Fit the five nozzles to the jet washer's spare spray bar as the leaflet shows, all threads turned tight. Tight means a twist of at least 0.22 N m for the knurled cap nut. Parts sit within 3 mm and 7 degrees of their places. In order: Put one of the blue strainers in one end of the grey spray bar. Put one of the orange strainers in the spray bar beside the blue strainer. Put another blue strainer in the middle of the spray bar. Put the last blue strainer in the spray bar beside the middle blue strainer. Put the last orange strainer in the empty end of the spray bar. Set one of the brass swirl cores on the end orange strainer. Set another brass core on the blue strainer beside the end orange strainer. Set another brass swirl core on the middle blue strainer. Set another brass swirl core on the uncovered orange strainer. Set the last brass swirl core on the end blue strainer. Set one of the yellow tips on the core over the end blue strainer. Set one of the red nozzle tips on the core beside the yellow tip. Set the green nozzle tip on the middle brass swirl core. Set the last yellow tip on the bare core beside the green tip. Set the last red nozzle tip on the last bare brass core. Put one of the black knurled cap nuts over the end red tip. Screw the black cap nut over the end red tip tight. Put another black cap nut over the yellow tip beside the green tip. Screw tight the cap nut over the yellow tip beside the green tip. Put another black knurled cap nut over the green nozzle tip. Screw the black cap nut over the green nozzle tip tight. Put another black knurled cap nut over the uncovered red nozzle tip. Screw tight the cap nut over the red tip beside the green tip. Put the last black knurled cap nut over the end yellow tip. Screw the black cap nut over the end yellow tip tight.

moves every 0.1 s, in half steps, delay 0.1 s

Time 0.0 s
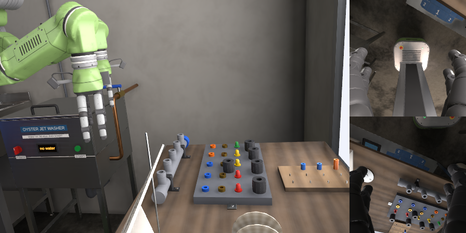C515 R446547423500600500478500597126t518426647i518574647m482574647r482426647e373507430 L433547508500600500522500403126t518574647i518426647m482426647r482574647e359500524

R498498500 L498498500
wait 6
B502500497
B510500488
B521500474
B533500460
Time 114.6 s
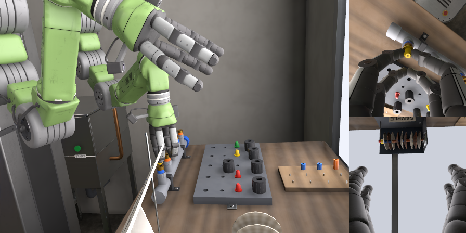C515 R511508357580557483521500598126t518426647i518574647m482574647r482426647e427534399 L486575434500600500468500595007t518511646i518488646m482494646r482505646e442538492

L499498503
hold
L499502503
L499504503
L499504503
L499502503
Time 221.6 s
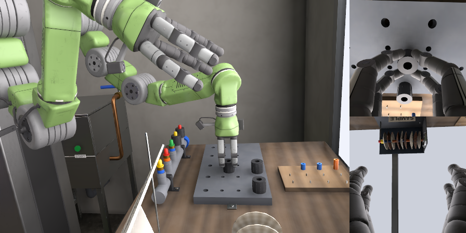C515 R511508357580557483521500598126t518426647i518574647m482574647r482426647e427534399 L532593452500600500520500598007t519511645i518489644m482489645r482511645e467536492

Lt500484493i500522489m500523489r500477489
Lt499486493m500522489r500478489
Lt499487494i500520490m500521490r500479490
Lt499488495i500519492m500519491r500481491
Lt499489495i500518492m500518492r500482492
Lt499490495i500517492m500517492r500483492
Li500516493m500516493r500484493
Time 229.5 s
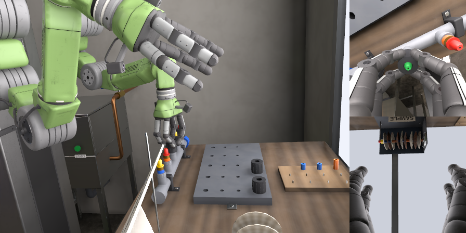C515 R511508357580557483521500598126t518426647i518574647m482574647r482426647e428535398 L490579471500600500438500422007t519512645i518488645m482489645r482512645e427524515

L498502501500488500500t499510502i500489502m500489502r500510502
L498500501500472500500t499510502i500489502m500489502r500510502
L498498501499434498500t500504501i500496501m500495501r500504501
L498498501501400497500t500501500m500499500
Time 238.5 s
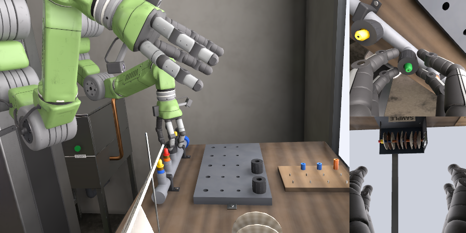C515 R511508357580557483521500598126t518426647i518574647m482574647r482426647e428535398 L490580471500600500565500424028t519522646i518478647m482478647r482522646e428535514

L499498503500382500500
L499498503500380500500
L498500501500380500500
L498500501500380500500e503508497
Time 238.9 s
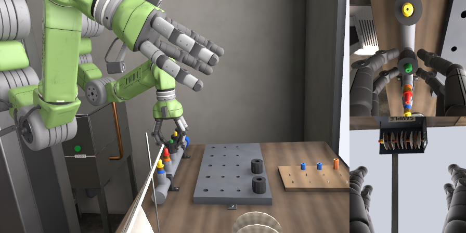C515 R511508357580557483521500598126t518426647i518574647m482574647r482426647e428535398 L490580471500600500600500501028t519522646i518478647m482478647r482522646e429540514

L498500501501380502500
L499500503501380502500e504500499
L499500503500380500500e502498499
L499498503500382500500e500498500
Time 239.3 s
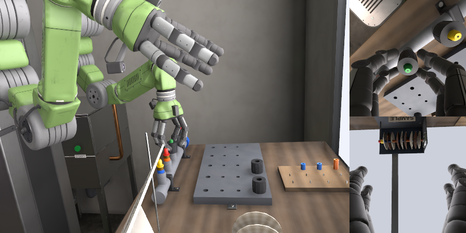C515 R511508357580557483521500598126t518426647i518574647m482574647r482426647e427535399 L490581471500600500563500578028t519522646i518478647m482478647r482522646e430540513

L498498501500382500500e500500500
L498498501500380500500e500500500
L498500501500380500500e500500500
L498500501500380500500
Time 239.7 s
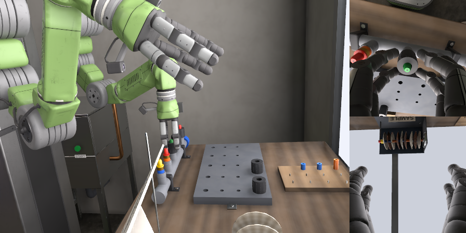C515 R511508357580557483521500598126t518426647i518574647m482574647r482426647e427535399 L490580471500600500492500600028t519522646i518478647m482478647r482522646e430540513

L498498501499380498500e502504499
L499498503499388498500
L499498503500428500500
L499500503
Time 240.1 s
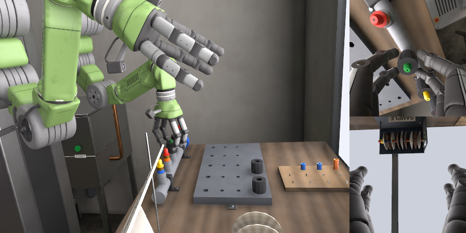C515 R511508357580557483521500598126t518426647i518574647m482574647r482426647e427534399 L490580471500600500415500553028t519522646i518478647m482478647r482522646e430542513

L499500503500496500500
hold
Lt500498500i500503500m500503500r500498501
Lt500492500i500506500m500505500r500493501
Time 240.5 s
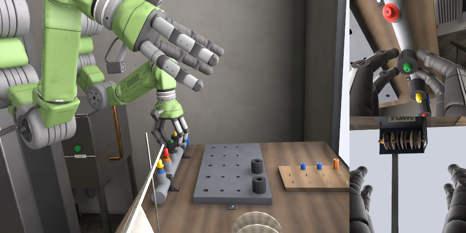C515 R511508357580557483521500598126t518426647i518574647m482574647r482426647e427534399 L490581471500600500412500548027t519522646i518479647m482478647r482522646e430542513

Lt500495500m500505500r500490500
Lt500495500i500506500m500505500r500494500
Lt500496500i500505500m500505500r500495500
Lt500497499i500506498m500505498r500494498
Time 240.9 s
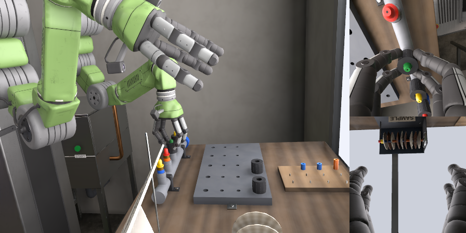C515 R511508357580557483521500598126t518426647i518574647m482574647r482426647e427534399 L490580471500600500413500548015t519515647i518484647m482485647r482515647e430542513

L498500501500508500500t500492496i500514493m500513494r500485493
L498500501500546500500t500490495i500517492m500515493r500483492
L498498501500588500500i500515493m500512495r500485493
L498498501500610500500i500515494
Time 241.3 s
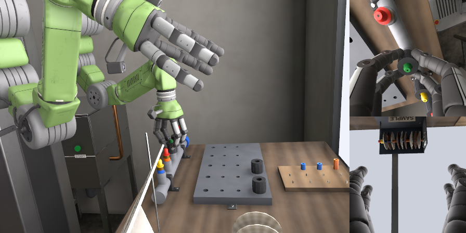C515 R511509357580557483521500598126t518426647i518574647m482574647r482426647e427534399 L490581471500600500433500574010t519512645i518487646m482489645r482512646e430541513

L498498501500612500500t499490496i500518492m500513494r500483492
L496498501498612501500t499488495i500521490m500516493r500480491
L496498501498614501500t499487494i500523489m500518491r500478489
L498498501500614500500i500522489
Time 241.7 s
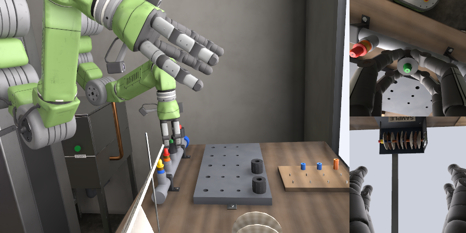C515 R511508357580557483521500598126t518426647i518574647m482574647r482426647e427534399 L490581471499600500509500600008t519511645i518487646m482489645r482511645e429537514

L498496501499614498500t499489495i500521490m500517492r500480490
L497496503499614498500i500520490m500516493r500481491
L499498503500612500500
L498498501500612500500
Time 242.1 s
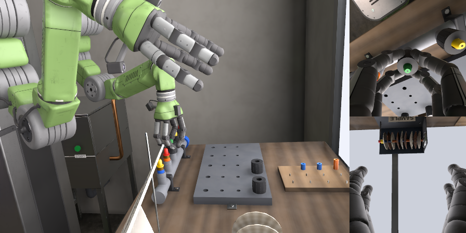C515 R511509357580557483521500598126t518426647i518574647m482574647r482426647e427534399 L490581471500600500580500560008t519511645i518488646m482489645r482511645e428533514

L499496503500612500500t499490495i500519491m500514493r500482491
L499498503500614500500
L499498503500614500500m500514494r500482492
L499496503499614498500e498496501
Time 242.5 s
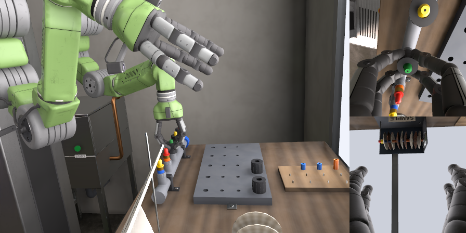C515 R511508357580557483521500598126t518426647i518574647m482574647r482426647e427534399 L490581471499600500600501492008t519511645i518487646m482489645r482511645e428531514

L499498503499612498500
L499498503500612500500e502502499
L499498503500614500500
L499498503500614500500
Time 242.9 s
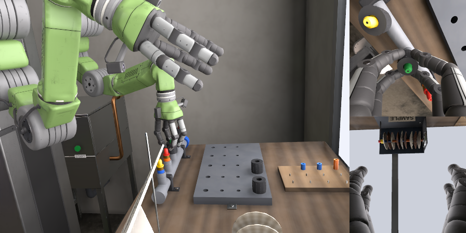C515 R511509357580557483521500598126t518426647i518574647m482574647r482426647e428535398 L490581471500600500553500415008t519511645i518488646m482489645r482511645e427530515

L499498503500614500500
L499498503500612500500
L499498503500612500500
L499498503500614500500
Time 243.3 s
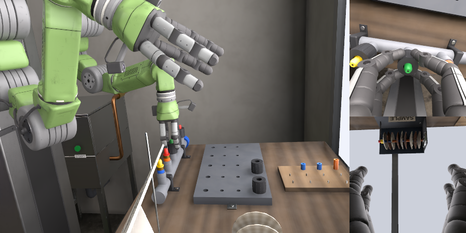C515 R511508357580557483521500598126t518426647i518574647m482574647r482426647e428535398 L490581471500600501473501404008t519512645i518488646m482489645r482511646e427526515

L499498503498614501500
L498498501498614501500
L498498501499606498500
L498498501499566498500
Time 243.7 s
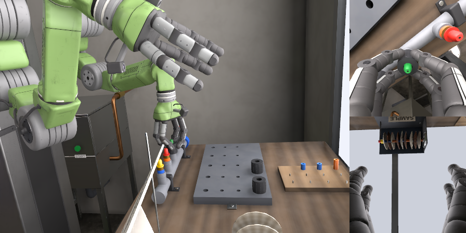C515 R511508357580557483521500598126t518426647i518574647m482574647r482426647e428535398 L490581471500600500411500454008t519512645i518488646m482489645r482511646e427524515

L498496501500524500500
Lt499492497i500516493m500511496r500485493
Lt499494498i500513495m500507497r500488495
hold
hold
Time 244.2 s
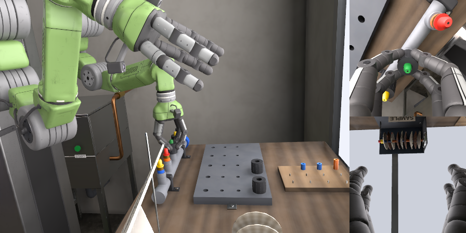C515 R511508357580557483521500598126t518426647i518574647m482574647r482426647e428535398 L490581471500600500407500463009t519512645i518487646m482488645r482511646e427524515

Li501512494r501488495
L498496501
Lt499495497m501507497r501489495
Li501512495
hold
Lt500493497i501514494m501509496r501487494
Lt500497499i500507498m500505499r500494498
Re498500501 Lt499500500i500500501m500500501r500500501e502510499
Lt500501500i500499500m500499500r500501500
Lt500502500i500499499m500498499r500501499
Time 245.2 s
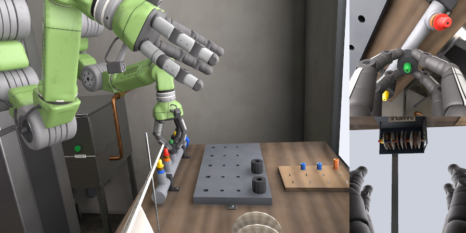C515 R511509357580557483521500598126t518426647i518574647m482574647r482426647e427535398 L490581471500600500407500463013t519513645i518485647m482487646r482513647e427526515

L498498501500494500500t500502500i500499499m500498499r500502499
L498498501500484500500t500503500i500498500m500497500r500503500
L498498501500454500500t500507500i500494500m500493500r500508500
L498498501500416500500t500506501i500494500m500492501r500509500
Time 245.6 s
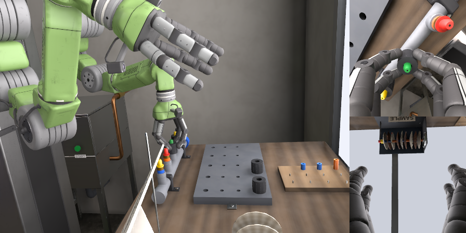C515 R511508357580557483521500598126t518426647i518574647m482574647r482426647e427535398 L490581471500600500414500449020t519518645i518482646m482483646r482517646e427526515

L498500501500390500500i500496500m500494501r500506500
L499500503500382500500m500498501
L499500503500380500500
L499500503500380500500
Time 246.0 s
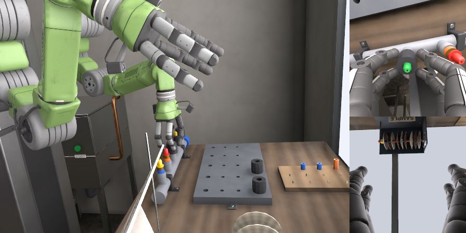C515 R511508357580557483521500598126t518426647i518574647m482574647r482426647e427535398 L490581471500600500480500402027t519522646i518478646m482478647r482522646e428531515

L498500501500380500500
L498498501500380500500
L498498501500380500500
L498500501500380500500
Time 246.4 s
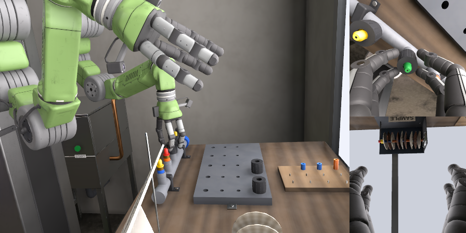C515 R511508357580557483521500598126t518426647i518574647m482574647r482426647e427535398 L490581470500600500563500423027t519522646i518478646m482478647r482522646e428536514

L499500503500380500500
L499498503500380500500
L498498501500380500500
L498500501500380500500e503508497
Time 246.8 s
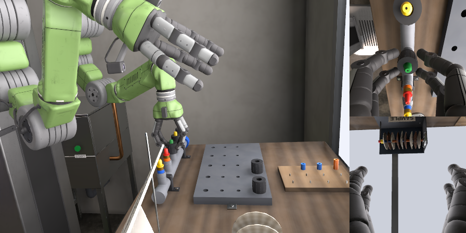C515 R511508357580557483521500598126t518426647i518574647m482574647r482426647e427535398 L490581471500600500600500500027t519522646i518478646m482478647r482522646e429540513

L498500501500380500500
L497500503500380500500e504500499
L499500503500382500500e504500499
L499500503500382500500e504498499
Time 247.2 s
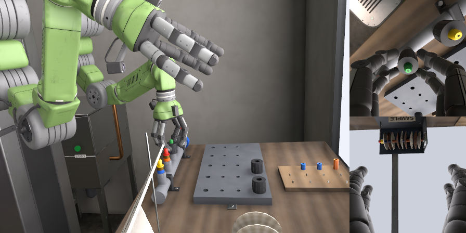C515 R511508357580557483521500598126t518426647i518574647m482574647r482426647e427534399 L490581471500600500564500577027t519522646i518478646m482478647r482522646e429541513

L498498501500380500500e504500499
L498498501498380501500e502496499
L498498501498380501500e502500499
L499500503500380500500e502502499
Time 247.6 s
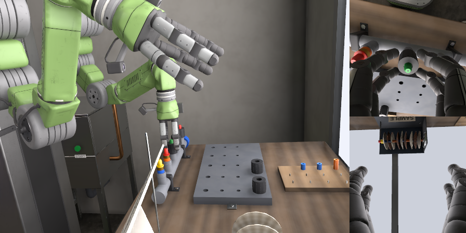C515 R511508357580557483521500598126t518426647i518574647m482574647r482426647e427534399 L490581470500600500482500598027t519522646i518478646m482478647r482522646e430541513

L499500503500380500500e502502499
L498498501500380500500e502500499
L498498501500406500500
L499498503500454500500e500500500
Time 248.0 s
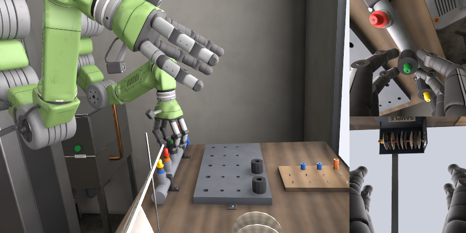C515 R511508357580557483521500598126t518426647i518574647m482574647r482426647e427535399 L490581470500600500419500559027t519522646i518478646m482478647r482522646e430541513

Re503504497 L499500503
hold
L498500501499500498500
hold
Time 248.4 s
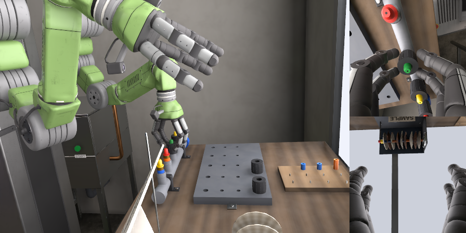C515 R511508357580557483521500598126t518426647i518574647m482574647r482426647e428535398 L490581470500600500413500549027t519522646i518478646m482478647r482522646e430541513

L497500503500500500500
Lt500495500i500505500m500505500r500496500
Li500510500r500490500
Lt500495500i500504500m500505500
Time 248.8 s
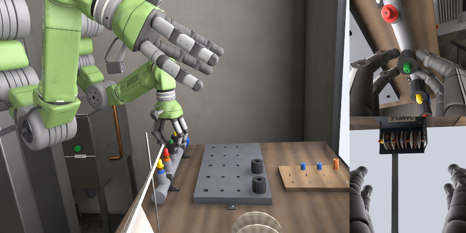C515 R511508357580557483521500598126t518426647i518574647m482574647r482426647e428535398 L490581471500600500413500549019t519518646i518482646m482481647r482519646e430542513

Lt500495500i500505500m500505500r500496500
Lt500498500i500501500m500503500
Lt500496498i500508497m500507497r500493497
L499498503500526500500t500492496i500515494m500514494r500485494
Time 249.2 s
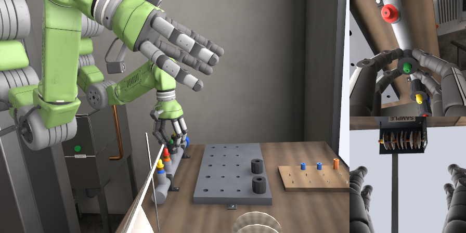C515 R511508357580557483521500598126t518426647i518574647m482574647r482426647e428535398 L490581471500600500413500549012t519514646i518486646m482485647r482515646e430542513

Re502500499 L499498503500572500500t500491496i500517493m500516493r500484493e497482503
L498498501500604500500t499491496i500518492m500516493r500483493
L498498501500616500500t499489495i500520490m500518491r500481491
L497498503500618500500t499488494i500521489m500519490r500478489
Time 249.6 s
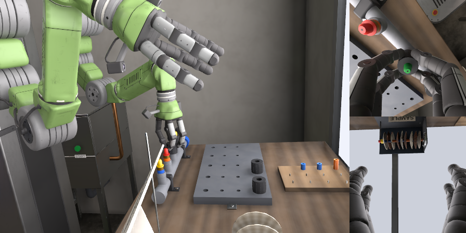C515 R511509357580557483521500598126t518426647i518574647m482574647r482426647e428535398 L490581471500600500461499592008t519512645i518488645m482488645r482513645e429538514

L499498503499618498500t500487494i500522489m500521490r500477489
L498498501497618499500
L499496503500618500500r500477489
L499496503500618500500m500520490
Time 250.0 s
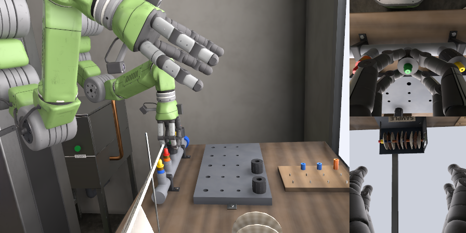C515 R511508357580557483521500598126t518426647i518574647m482574647r482426647e428535398 L490581471500600500545500589006t519511644i518488645m482488645r482512645e428534514

L498498501500618500500
L498496501500618500500
L499496503500618500500t499490495i500521490m500519491r500478489
L499498503500618500500e498496501
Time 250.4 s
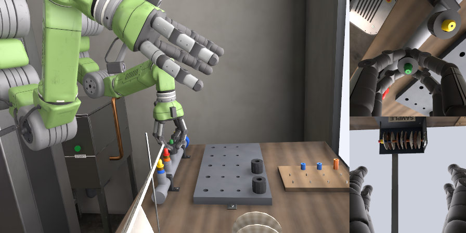C515 R511508357580557483521500598126t518426647i518574647m482574647r482426647e428535398 L490581471499600500597500523007t520511645i518488645m482489645r482513645e428530515

L498498501499616498500i500520490m500518491r500479490e500504500
L498496501499618498500
L498498501500618500500e502496499
L498498501500618500500e504504499
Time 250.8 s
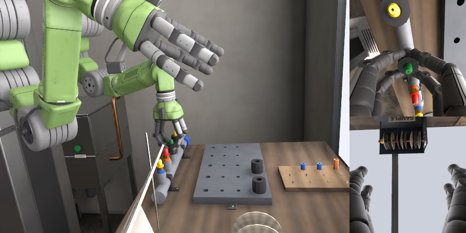C515 R511508357580557483521500598126t518426647i518574647m482574647r482426647e428535398 L490582471500600500581500442006t520510644i518488645m482490645r482512645e427530515

Re497496503 L499496503500618500500i500521490m500515493r500479490e502506499
L501496502500618500500i500520490m500515492r500481491
L501496502500620500500m500512493e502498499
L503494501499608498500t496496498i500519491m500507495r500485493
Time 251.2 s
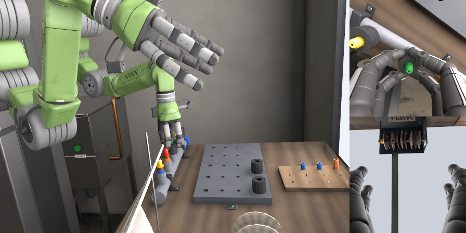C515 R511508358580557483521500598126t518426647i518574647m482574647r482426647e428535398 L489582471499600501510501400002t523505642i518487645m482498642r482509644e427531515

L502494499497584499500t496500500i500516493m500503497r500489495
L501492497499556498500t495504501i500514494m500498499r500491496
L501492497499528498500t494508503i500511496m500493502r500494497
Lt494511504i500508497m500489503r500496498
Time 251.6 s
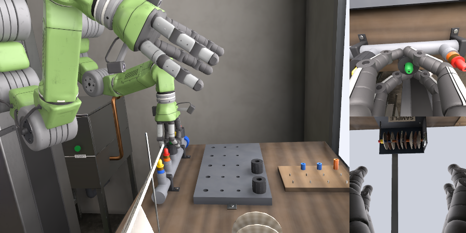C515 R511508358580557483521500598126t518426647i518574647m482574647r482426647e428535398 L489582471499600501469500405000t524500640i518485646m482503640r482512645e427530515

Lt494512504i500506498m500487504r500497499
Lt494513505i500505499m500486505r500497500
Lt496514505i500504499m500484505r500498500
Lt496519506i500497500m500478506r500504500
Lt496522505i500490500m500472506r500512500
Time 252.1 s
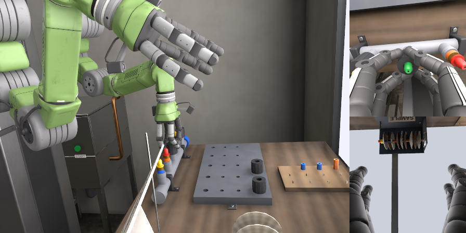C515 R511508357580557483521500598126t518426647i518574647m482574647r482426647e428535398 L489582471499600500469500405009t523507643i518482647m482500641r482514646e427530515

Lt497521503i500489500m500472505r500514500
Re498500501 L506494504t497513501i500491500m500474503r500510501e504504499
L501492504500502500500t498506501i500495500m500487501
L499480503i500499500m500497500
